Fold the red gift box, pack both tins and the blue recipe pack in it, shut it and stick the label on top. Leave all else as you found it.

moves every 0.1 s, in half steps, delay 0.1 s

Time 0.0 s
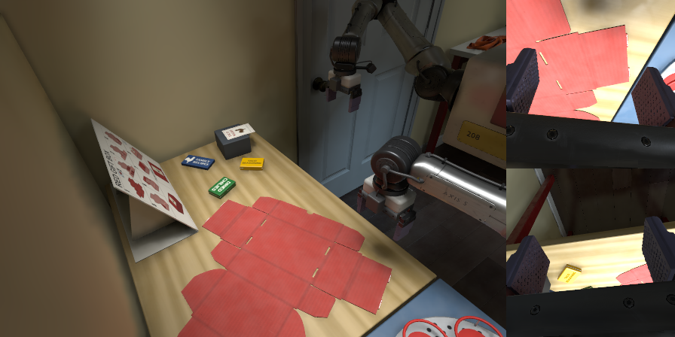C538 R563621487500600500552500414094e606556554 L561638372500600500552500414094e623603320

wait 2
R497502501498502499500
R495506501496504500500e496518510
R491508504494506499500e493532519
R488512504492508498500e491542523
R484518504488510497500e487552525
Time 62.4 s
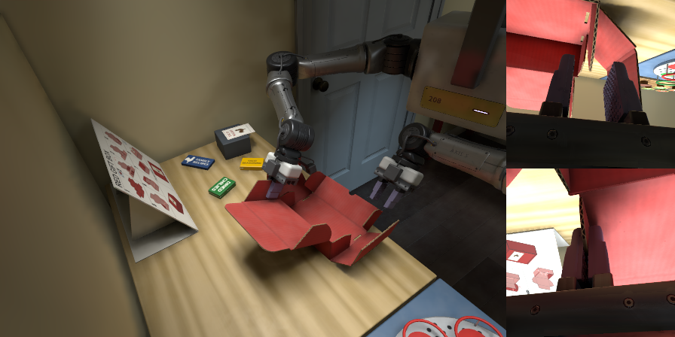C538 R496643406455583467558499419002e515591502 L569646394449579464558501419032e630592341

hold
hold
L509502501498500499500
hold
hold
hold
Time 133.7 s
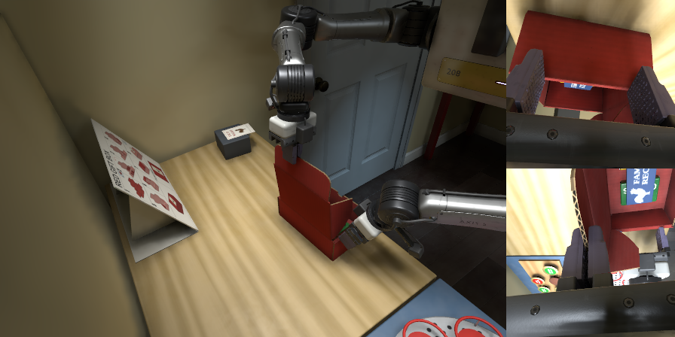C538 R511605396493600495581508558002e525554479 L550653377474590536419500441084e637594332

R505506503482502529500
R507510507472504542500
R507514507470502545500
R507516507470502545500
R507518504470502545500e496508526
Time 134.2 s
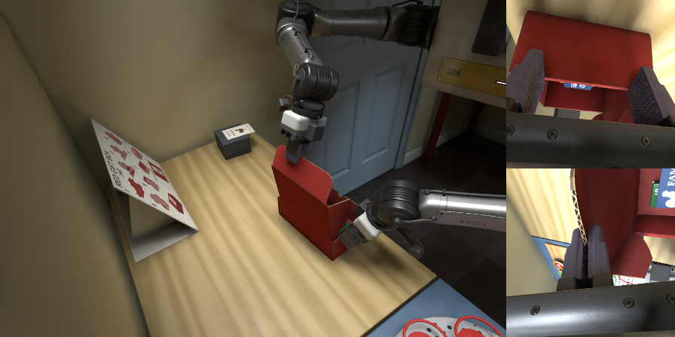C538 R513606397462588473572547551002e523552490 L550653377474590536419500441084e637594332

R505520503470502545500e497512517
R505522503471502543500
R503524502471502543500
R502526501471502543500
R502528501471502543500
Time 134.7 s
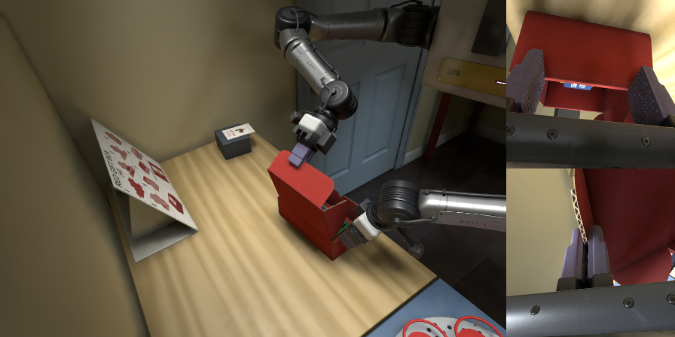C538 R513611397432555452545583532002e522560494 L550653377475590536419500441083e637594332

R500528500471502543500
R498528499471502543500e502558485
R497528498471502543500e506558475 L508518502
R497524498477502533500
R500514500490502517500
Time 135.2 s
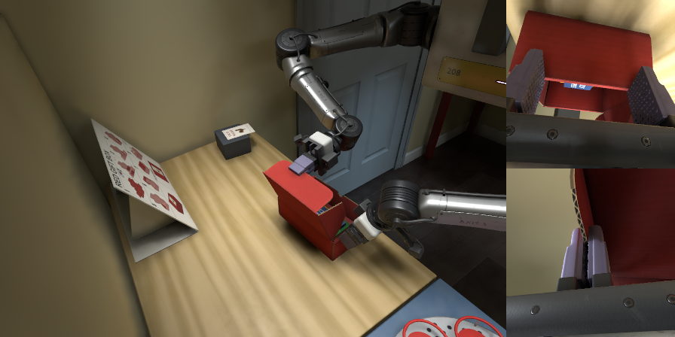C538 R512617397419512442510599507002e523575491 L550653377475590536419500441083e637594333

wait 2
R502502501500502500540
R502502501500502500540
R502502501500502500540
R502502501500502500540
R502502501500502500540
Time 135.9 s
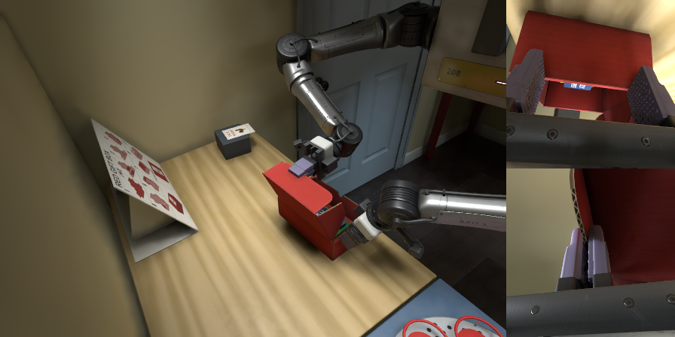C538 R512618396419510443508599506012e523576491 L550653377475590536419500441083e637594333

R502504501500502500540
hold
hold
R503502502
hold
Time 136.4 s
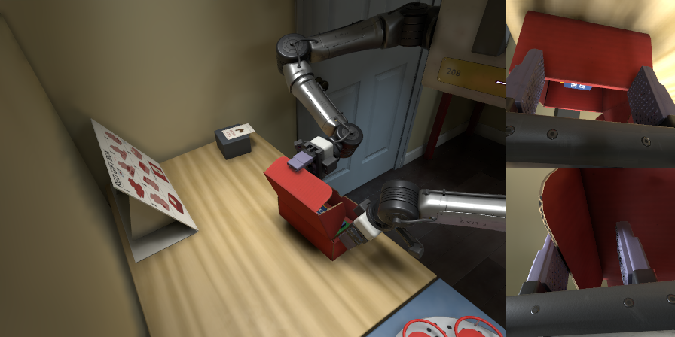C538 R512618396418510443508600506052e523576490 L550653377475590536419500441083e637594333

R507500504503500495500
R523488516516500477500
R540472527530500458500e494440525
R537464525537500447500e494422525 Le498506503
R523466516539500444500e501418514
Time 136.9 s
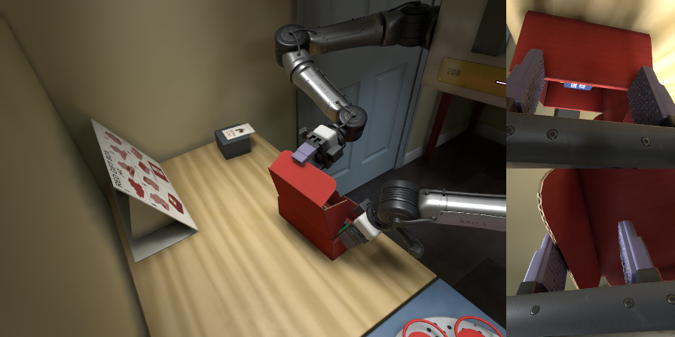C538 R518613400425540448533592523052e522566495 L550653377475590536419500441083e637594333

R511466509539500444500e504424509
R505464503539500444500
R502466501539500444500
R498466496539500444500
R476474481536502445500
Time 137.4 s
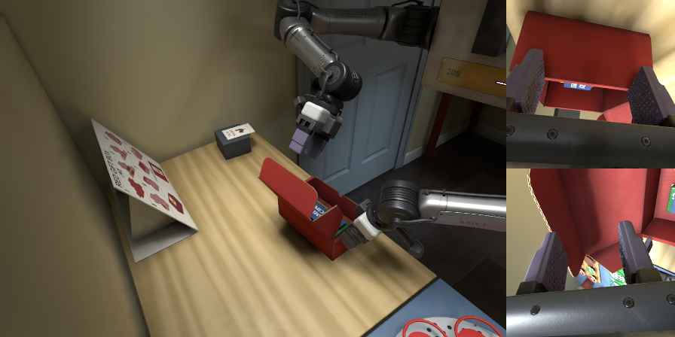C538 R518603401457586471570552549052e524550494 L550653377475590536419500441083e637594332

R453484466533502450500
R440494456528500458500
R433502452524498465500
R439506458518500474500
R451506465514500481500
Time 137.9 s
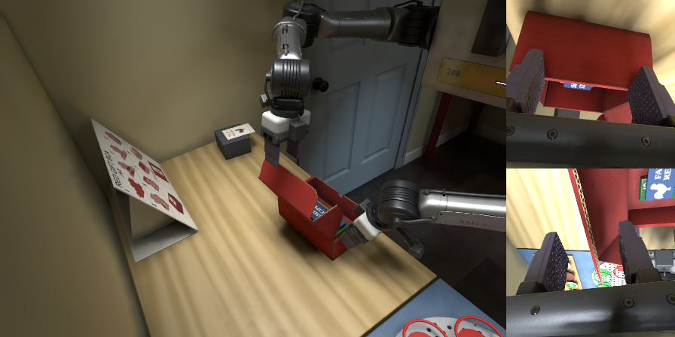C538 R502601389493600495582508557052e527552472 L550653377475590536419500441084e637594333

R457504474512500484500
R460504473511500486500
R469504481508502491500
R488506493505502496500
hold
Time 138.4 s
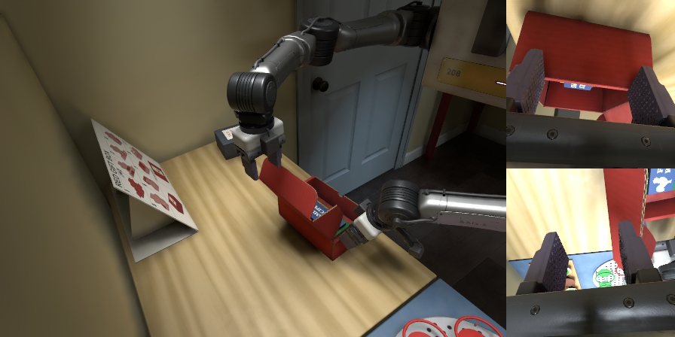C538 R495601384504600502582496557052e535557453 L550653377475590536419500441084e637594333

R501502503
hold
R507506504502500497500
R514516511506498490500
R514532511508498491500
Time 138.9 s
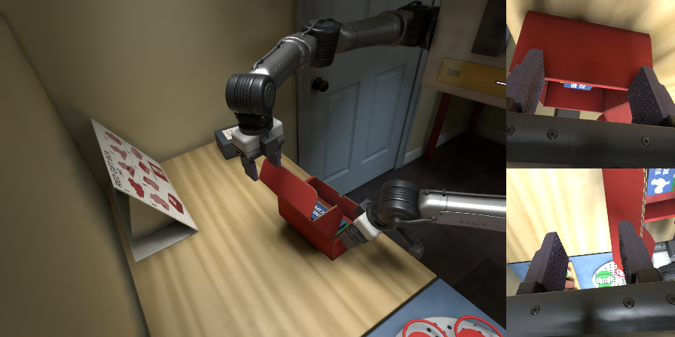C538 R496603385506600504582493557052e535558453 L550653377475590536419500441084e637594332

R509546505506500494500
R515542509e491512518
R535524524e471494555
R548514536e463490576
R553516537e470490568
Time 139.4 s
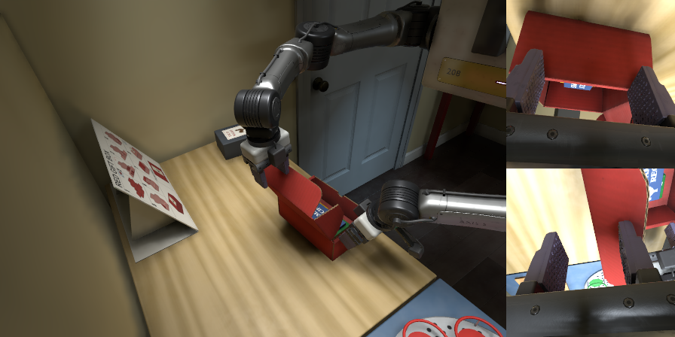C538 R502610389508599506582489557052e531560461 L550653377475590536419500441084e637594333

R551524536e476498558
R547532534
R542536530
R537534525
R538532526499500502500
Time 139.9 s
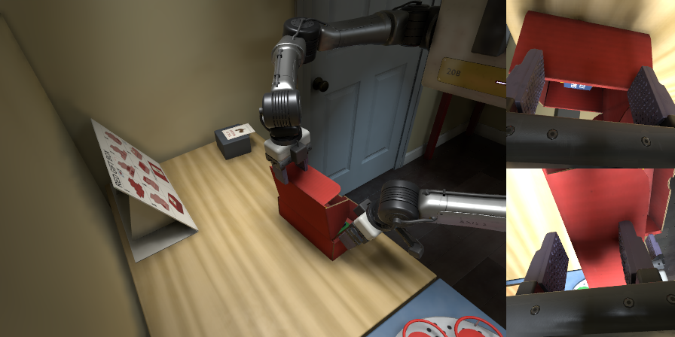C538 R513617397509599506582489557052e526561474 L550653377475590536419500441084e637594333

R546530533498500503500
R551532536495500504500e489500545
R549536535493500507500e490502539
R545542530494500510500
R543548529493500512500
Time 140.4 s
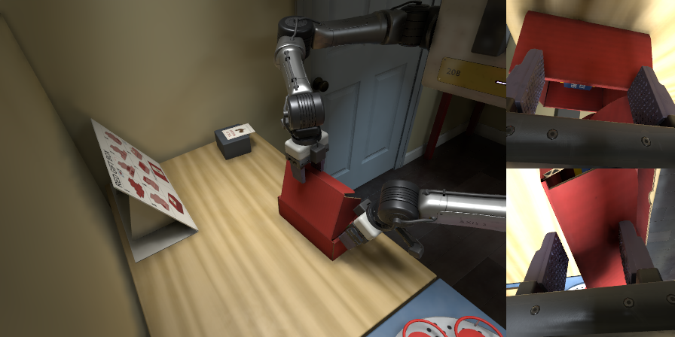C538 R525625405503600502582496557052e523562484 L550653377475590536419500441084e637594333

R540556527490500517500
R534562525484500523500
R528558519483500525500
R521546515484500523500
R517538510487500518500
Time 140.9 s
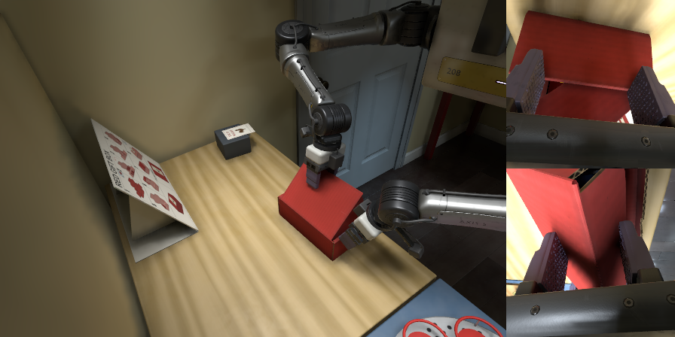C538 R533639411484598489581519556053e522567491 L550653377475590536419500441084e637594333

R514534508490500513500
R512532507494500510500
R512528507496500507500e500510500
R509520505
hold
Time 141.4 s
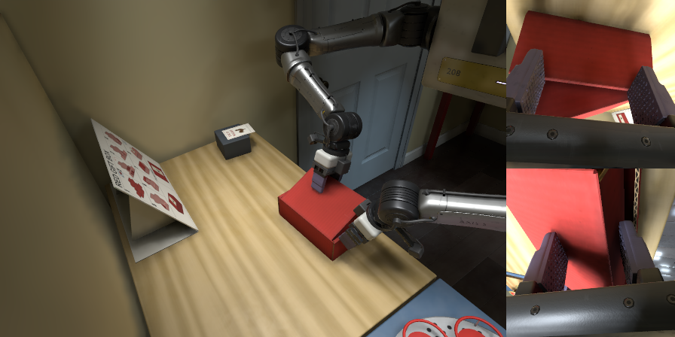C538 R536645413476596483578529555053e522571492 L550653377475590536419500441084e637594332

hold
R502504501500500500515
hold
hold
hold
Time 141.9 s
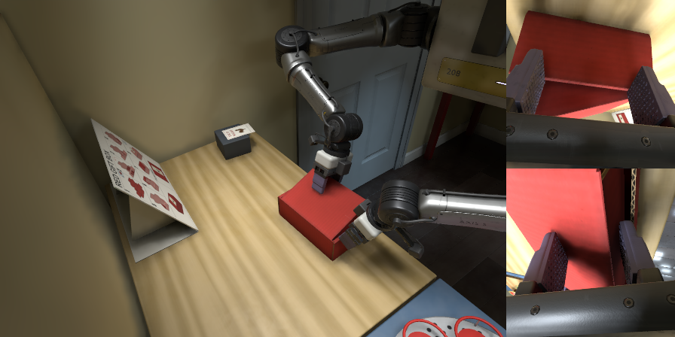C538 R536646413476595483578530555053e522571492 L550653377475590536419500441084e637594332

hold
hold
hold
R507504504505500491500
R515512509515500479500
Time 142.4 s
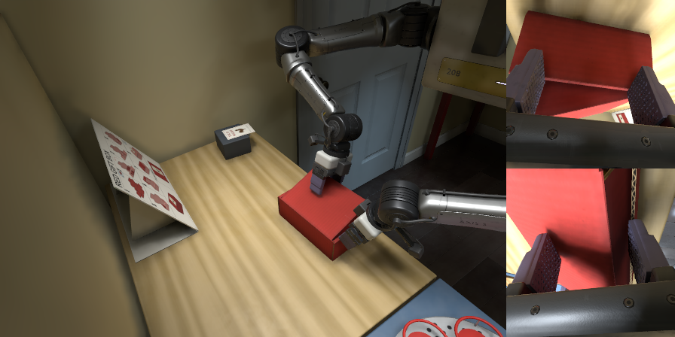C538 R536646413478596484579527555068e522571492 L550653377475590536419500441084e637594333

R517516510518502474500
R515520509517502475500
R512522507511500481500
R509520505507500488500
R506518506504500493500
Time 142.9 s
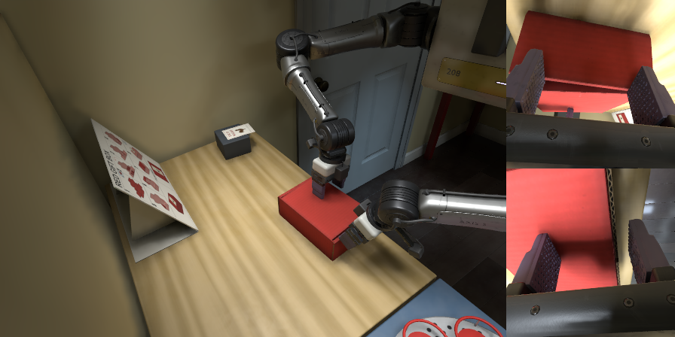C538 R539650415496600497582505557069e523573490 L550653377475590536419500441084e637594332

R504516505
R504512505
hold
hold
R497482524501486510463 L504510500497502498460
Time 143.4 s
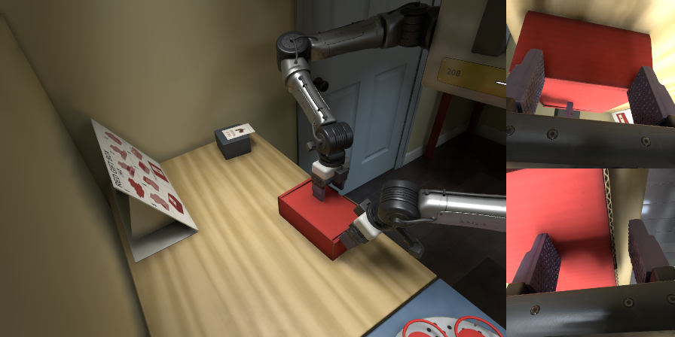C538 R539652415496600497582505558068e523574490 L550653377475590536419500442084e637594332

R487462548500470519500 L500500500497504498460
R478468566501458529500e494458560 L500480500497504498460e495480497
R473488575500450535500e498468564 L500456500e495468492
R474500578500446538500 L496446502495500497460
R474504578502444539500 L491450511490500494460
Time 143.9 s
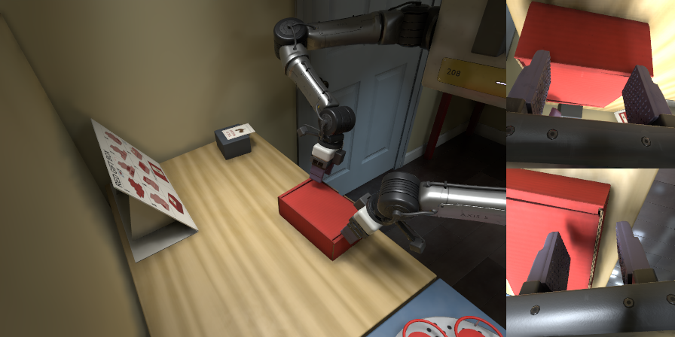C538 R533647434469595490546524586034e522567505 L549644377477592533418500443059e635589332

R469504577507446539500 L483462525482500487460
R461502575509448538500 L474474531475500483460
R456500572514450539500 L469482535472500481460
R454500568517452541500 L470486538472500481463
R450502563522454544500 L470486538470500480500
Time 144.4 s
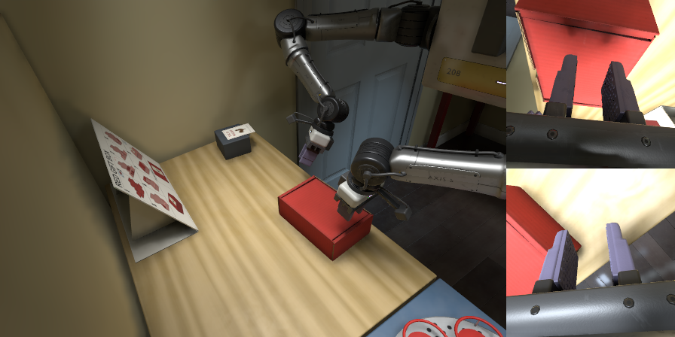C538 R523647451447582480498522598032e525565525 L543638385491599513418500443018e620579342

R446502561525456543500 L472486534472500481500
R441500558528458543500 L484490523481500489500
R440500557530460544500e553580612 L495496509e487494518
R443502554531462545500e557582610 Le499494502
R438500570537462551500e559556599
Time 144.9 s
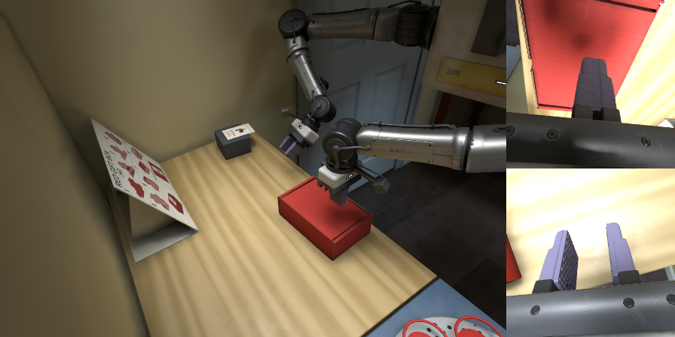C538 R509648465427563474459489590032e533574545 L540636389500600499418500443000e611575352

R441498570537464551500
R453500558535466547500
R466504559537470546500e531506542
R475504564540474546500e532508540
R480506567542478547500
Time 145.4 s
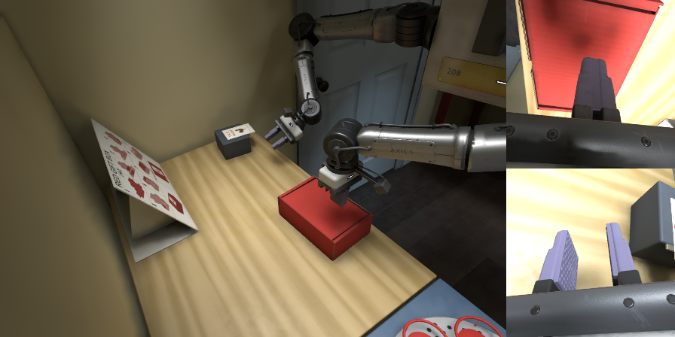C538 R498648483413538468451440563032e543577559 L540636389500600500418500443000e611575352

R484506568542480547500
R492506568544482548500
R494506571544484548500
R490508578545486546500e525506525
R481508589544488543500e523504523
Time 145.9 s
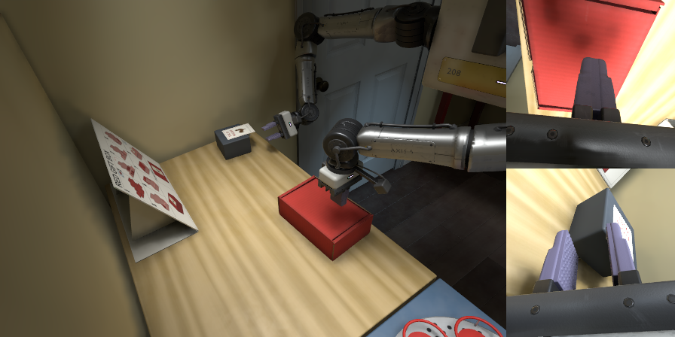C538 R494650504408510463481404520032e549578566 L540636389500600500418500443000e611575352

R473508598542492539500
R466504594534494532500
R476504558519498519500
R492502521
hold
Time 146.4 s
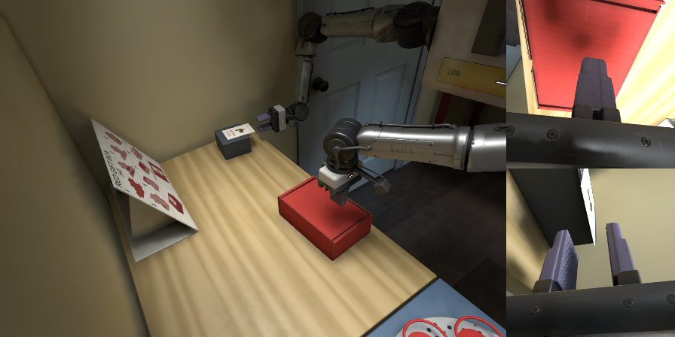C538 R489651520408499460501400500032e552578568 L540636390500600500418500443000e611575352

hold
hold
hold
R497500498
hold
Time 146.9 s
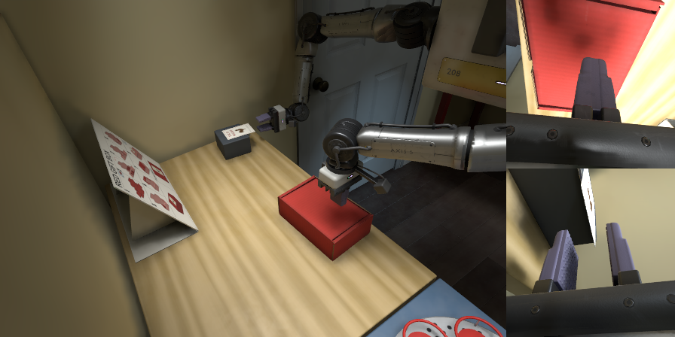C538 R489651520408500461500400500032e551578568 L540636389500600500418500443000e611575352

hold
hold
R480500490
R461500483
R456498480
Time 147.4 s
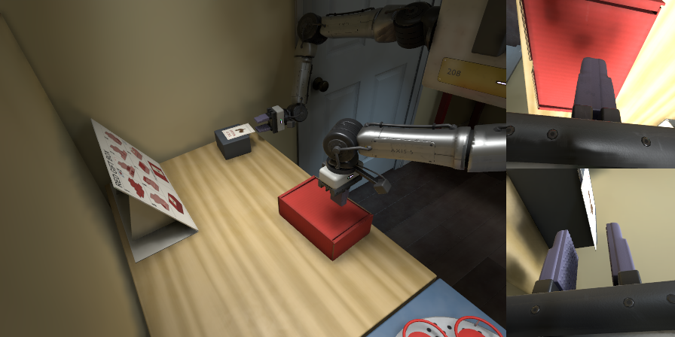C538 R485651518408500461500400501032e550579567 L540636389500600500418500443000e611575352

R464498485
R477500491
R487500494
R494500499
hold
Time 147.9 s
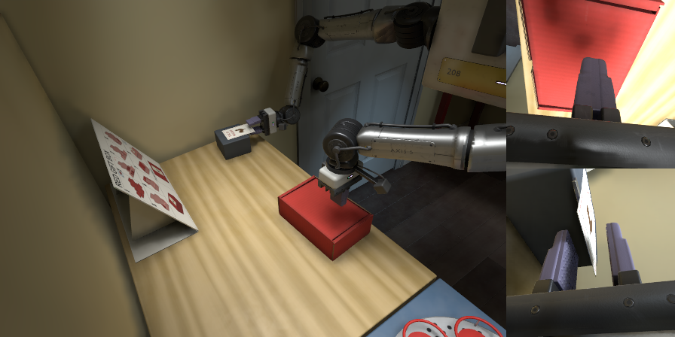C538 R479651515408500461500400501032e548580564 L540636389500600500418500443000e611575352

hold
hold
R500500500500500500469
hold
hold
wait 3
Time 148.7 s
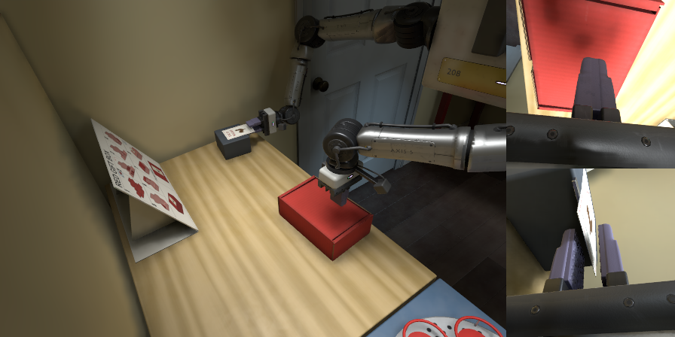C538 R479651516408500461500400501005e548580564 L540636389500600500418500443000e611575352

hold
hold
R500494500
R500486500
R500470500
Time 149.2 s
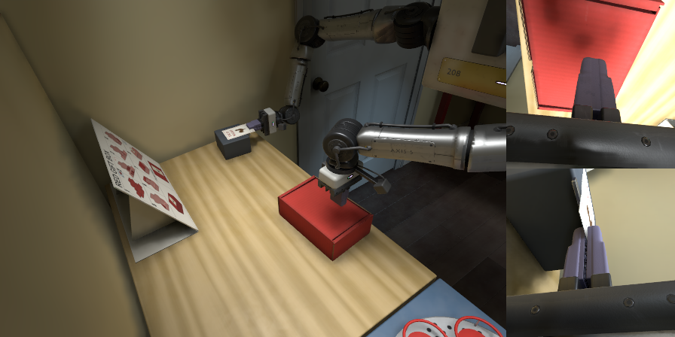C538 R479650515408500461500400500000e549579565 L540636389500600500418500443000e611575352

R501454498
R508442495
R514438488
R531452468502496501500
R556476443
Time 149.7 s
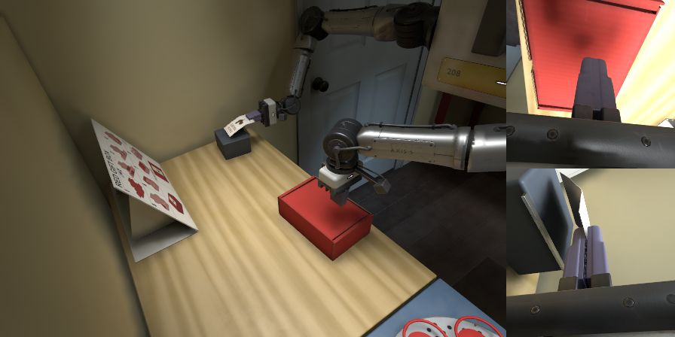C538 R482636512408500460500400500000e555573572 L539636390500600500418500443000e611575352

R575496426500494500500
R582502419498494499500
R579502420500494500500
R578504421500494500500
R577504420500494500500e466526463
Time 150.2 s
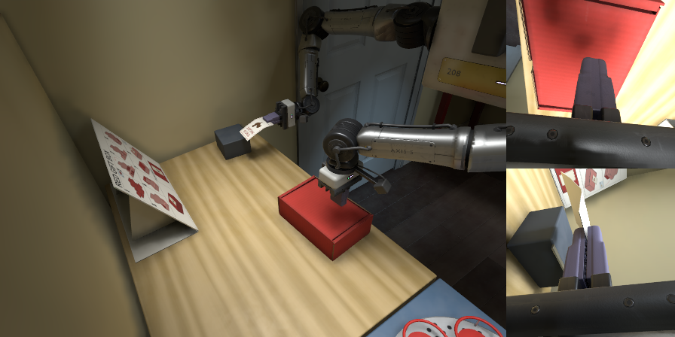C538 R501636494410500456500400500000e551576568 L540636389500600500418500443000e611575352

R574504417500494500500e457530448
R567502410499494502500e453538439
R562504406499494502500
R557506403500494500500
R548504398500494500500
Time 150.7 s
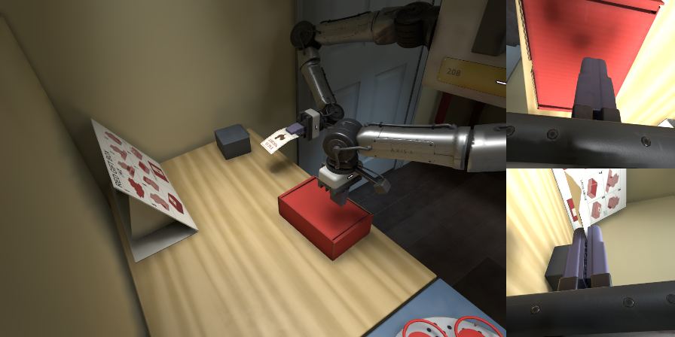C538 R521637468413500451500400500000e540587552 L540636389500600500418500443000e611575352

R540504396500494500500e460548405
R535504393500494500500
R532504393500494500500
R531506392500494500500
R531506392500494500500
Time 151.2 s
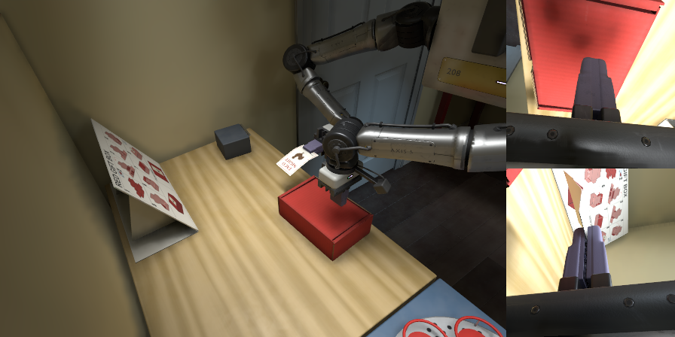C538 R530638440415500447500400500000e532600526 L540636389500600500418500443000e611575352

R529506391500496500500e490534393
R530504394500496500500e495528394
R530504394500494500500e501526398
R523504416
R512502458
